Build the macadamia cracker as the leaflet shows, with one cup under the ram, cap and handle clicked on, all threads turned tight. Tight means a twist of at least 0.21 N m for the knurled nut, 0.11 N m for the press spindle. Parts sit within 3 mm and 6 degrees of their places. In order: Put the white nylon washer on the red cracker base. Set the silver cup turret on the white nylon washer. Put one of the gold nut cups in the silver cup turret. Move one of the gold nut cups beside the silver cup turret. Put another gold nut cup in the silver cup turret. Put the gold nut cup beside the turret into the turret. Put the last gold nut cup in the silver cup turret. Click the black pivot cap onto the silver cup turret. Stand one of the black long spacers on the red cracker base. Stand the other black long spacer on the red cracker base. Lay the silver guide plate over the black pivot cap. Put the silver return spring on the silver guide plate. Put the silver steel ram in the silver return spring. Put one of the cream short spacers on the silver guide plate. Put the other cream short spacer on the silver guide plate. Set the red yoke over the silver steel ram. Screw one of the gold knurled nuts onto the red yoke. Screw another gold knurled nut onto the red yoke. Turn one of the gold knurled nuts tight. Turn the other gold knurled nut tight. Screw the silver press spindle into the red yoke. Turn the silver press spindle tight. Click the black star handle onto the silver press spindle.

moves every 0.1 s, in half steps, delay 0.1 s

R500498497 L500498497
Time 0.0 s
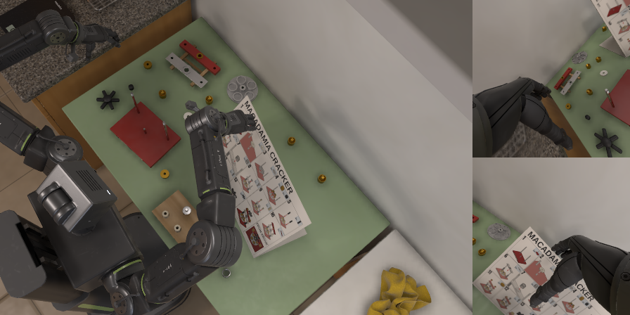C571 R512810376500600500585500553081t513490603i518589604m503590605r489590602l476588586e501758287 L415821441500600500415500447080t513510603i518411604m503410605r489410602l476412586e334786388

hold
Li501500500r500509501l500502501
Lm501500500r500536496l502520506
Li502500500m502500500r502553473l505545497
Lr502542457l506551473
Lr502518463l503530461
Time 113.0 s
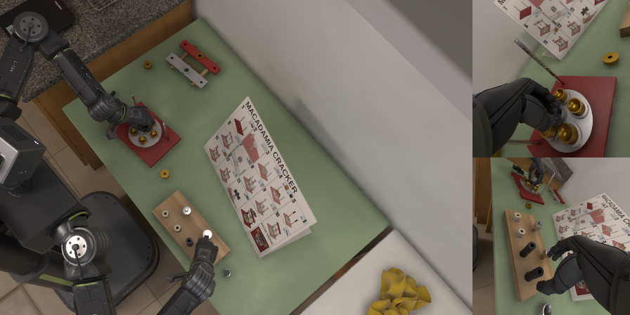C571 R492862297500600500515500599048t512509605i520570606m506570606r492534555l482533550e439826222 L441875402500600500402500480008t513474603i521453605m504453605r491464547l482465543e366807447

L497496500
L497494500t504478492i497513494
L497494500
hold
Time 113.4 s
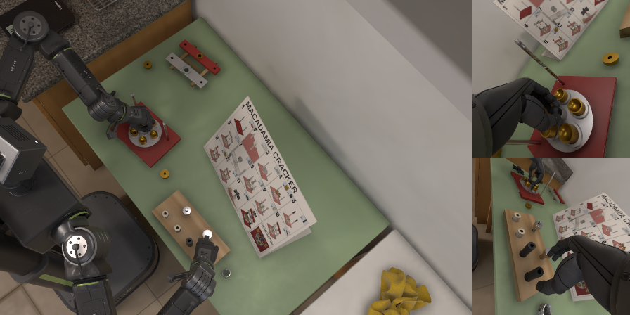C571 R492862297500600500515500599048t512509605i520570606m506570606r492534555l482533550e439826222 L441875402500600500402500480009t512474604i521452605m504453605r491464547l482465543e366807447

hold
hold
R497510500t501503500i500498500m500497500 Li495514494
R496522501t501505500i500496500m500495500
R496532501t500505500i500495500m500495500
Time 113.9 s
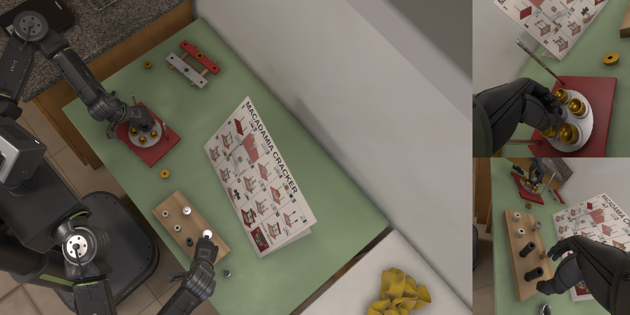C571 R492862297500600500515500599047t512510605i520569606m506569606r492534555l482533550e438826221 L441875402500600500402500480009t513474604i521452605m504453605r491464547l482465543e366806447

R494536499t500504500i500495500m500494500
R494532499t500504500i500494500m500494500
R496528498t500504500i500494500m500494500
R497520500t500504500i500494500m500494500
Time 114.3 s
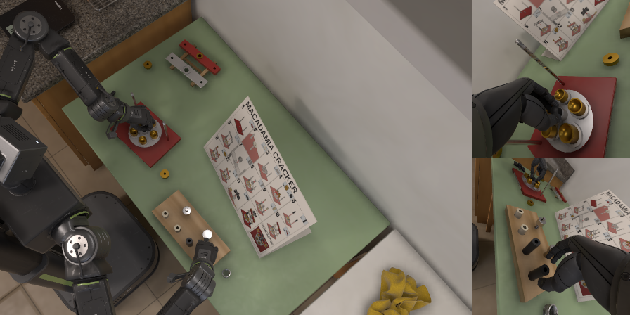C571 R491868297500600500515500599035t513515605i520563606m506562606r492534555l482533550e438826221 L441875402500600500402500480009t513474604i519451606m504453605r491464547l482465543e366806447

R497512500t500504500i500494500m500494500
Rt500504500i500493500m500494500
R497502500t500505500i500493500m500494500
Rt500505500i500493500m500494500e501506502
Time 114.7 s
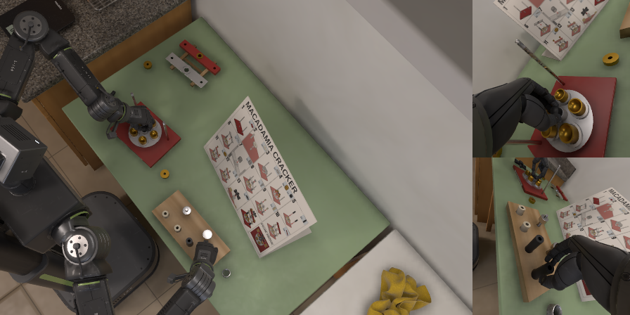C571 R491871297500600500515500599022t513520605i520555606m506554606r492534555l482533550e438826221 L441875402500600500402500480009t513474604i519451606m504453605r491464547l482465543e366806447

Rt500505500i500493500m500494500
Rt500500499i500493499m500499499
Rt500505499i499497499m499497499
Rt501511497i498497498m499496498r500500499l500500499
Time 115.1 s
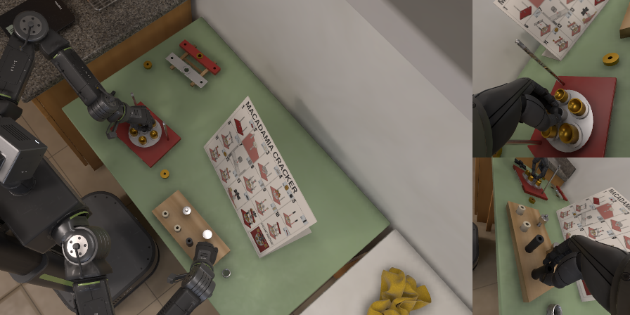C571 R491871297500600500515500599014t513522605i521548606m506550606r492534555l482533550e438826221 L441875402500600500402500480009t513474604i519451606m504453605r491464547l482465543e366806447

Rt501513497m500495498r500500497l500500498
R497488500i499496498l501500498 Lt501489497i499508497m500505498
R497468500r500500497l501500498 L497494500t500499500i500501500m500501500
R498444504i499495498l501500498 L497492500t500501500i500499500m500499500
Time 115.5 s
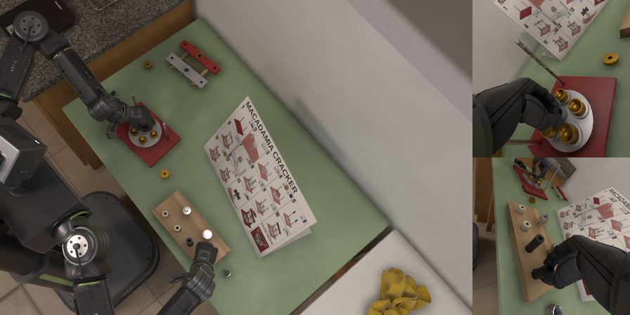C571 R491871297500600500515500599013t513524604i520548605m506549606r492534553l482533548e438826221 L441875402500600500402500480010t512474604i519451606m504453605r491464547l482465543e366806447

R500420513r500500498l500500498e521496504 L497490500t500501500i499498500m500498500
R503412538500498500500t501512497m499494497r500500498l500500498 L499480506500498500500t500501499i499498499m500498499
R510416573t501513496i499494498m499493497r500500498l500500498 L506462515500492500500t500502499i500498499m500498499e498470497
R516426604500496500500t501514496r500500498 L520456540500482500500t500507500i500491500m500490500r500502502l500501502e499466496
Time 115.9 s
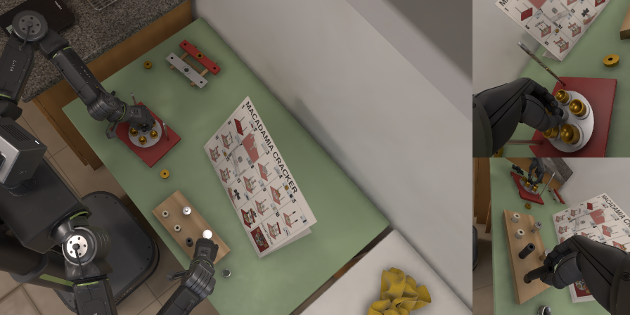C571 R492860299500600500515500599013t513524604i520548605m506549606r492533551l483533546e440826222 L441873402500600500402500480015t512477604i518448606m504450606r491464547l482465543e366806447

R520432623500494500500l500501499 L540460570500472500500t500512501i501486500m500485500r500502503l501502503e502470496
R515436629r499501499l500501499 L553472596500466500500t500516501i501483500m501482500r500501505l500502504e500480497
R505438632502494499500 L556480613500462500500t500517501i501483500m501482500
R490440633 L550488623500460500500t501512500i500488500m501487500r500500502
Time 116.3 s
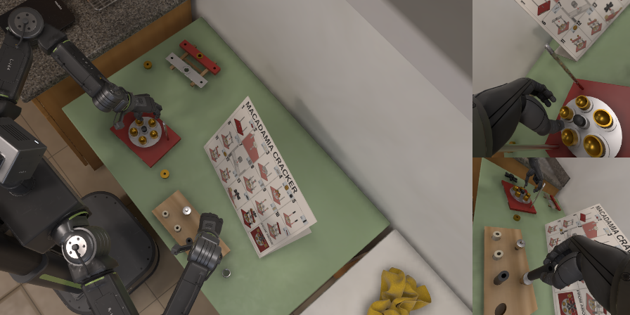C571 R495849316500600499512501599012t513524604i520548605m505549606r492534549l482534544e460819229 L447867411500600500405500467040t512488605i519434606m504435605r491466550l482467546e366801447

R475442632503496500500r500501499l500501499 L542494629502458499500t501505500r500500502l501500501
R459448631 L536500631502460499500l501500501
R444454628 L532504631502462499500r500500502l501500501e512508499
R432458625 L530506633502468499500r500500502l500500501e516510498
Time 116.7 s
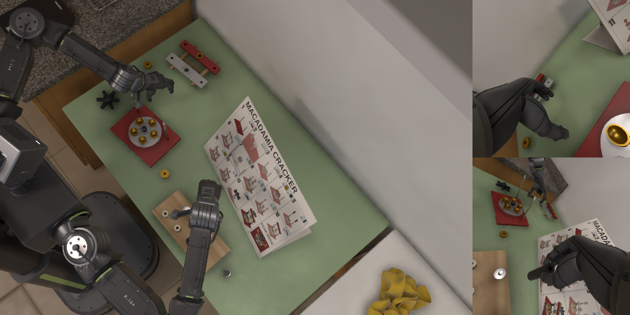C571 R493839338500600499510501600012t513524604i520548605m505549606r492535548l482535543e477811244 L455866431499600499415499447063t513499605i519423606m505423605r491466553l482467548e366801447

R423462621e563440610 L530506633502472499500l500500502e522510496
R418466617e554438617 L531506630502476499500e528514494
R415470617 L530504625502478499500
R413474617502502499500 L527504612503482498500
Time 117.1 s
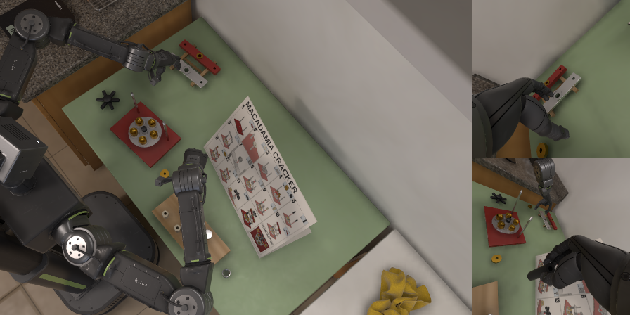C571 R481833358500600499510501600012t513524604i520548605m505549606r492535547l482535543e488802261 L460867453499600499425499434063t513499605i519423606m505422605r491466555l482467550e369803446

R413476617 L523504596503486498500
R413478617e514444645 L516506571503488498500
R410482616501502502500e501446647 L509510546502490499500
R410484616e490450646 L504510522
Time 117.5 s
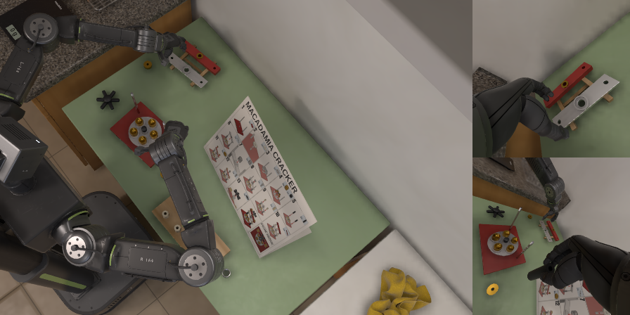C571 R468829376500600499510501599012t513524604i520548605m505549606r492535547l482535543e493793283 L464868469500600499431499427063t513499605i519423606m505422605r491466555l482467550e374806445

R409488615503504500500e478458647
R409490615e467466645 L498504501
R409494615503504500500e458472643
R410494613e449476634
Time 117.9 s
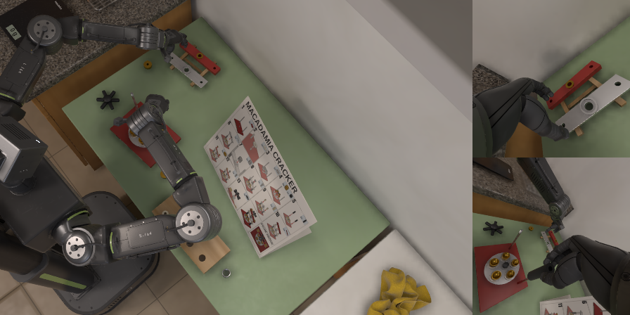C571 R453827395500600499512501599012t513524604i520548605m505549606r492535547l482535543e490785307 L465869472500600499433500425063t513499605i519423606m505422605r491466555l482467550e376807444

R413494611503504500500
R421498600 L499498498
R433504584
R450514560502502499500
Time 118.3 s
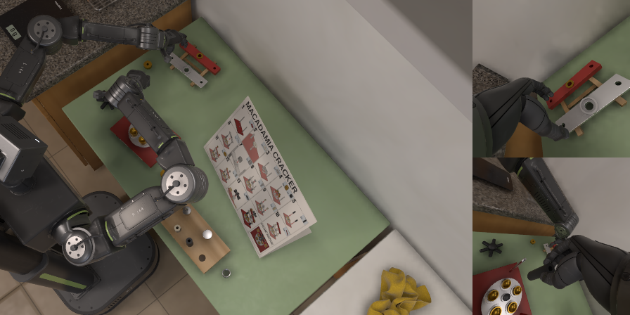C571 R439826414500600499514501599012t513524604i520548605m505549606r492535547l482535543e481781329 L465870473500600500433500425063t513499605i519423606m505422605r491466555l482467550e376807444

R473520533
R489520516
R498514504
hold
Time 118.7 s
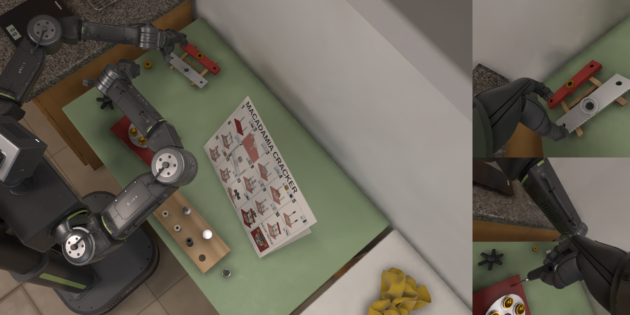C571 R433829422500600499515501599012t513524604i520548605m505549606r492535547l482535543e476782338 L465870473500600500434500425063t513499605i519423606m505422605r491466555l482467550e376807444

hold
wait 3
R499498496
R501498494 L499498496
Rt500514496m500492496r500501499
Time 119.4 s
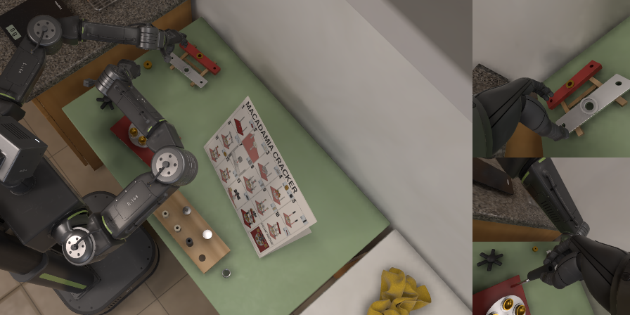C571 R433830422500600500515500599012t513524604i520548605m505549606r492535547l482535543e476782338 L465870473500600500433500425063t513499605i519423606m505422605r491466555l482467550e376807444

hold
hold
hold
R500500493501500494500
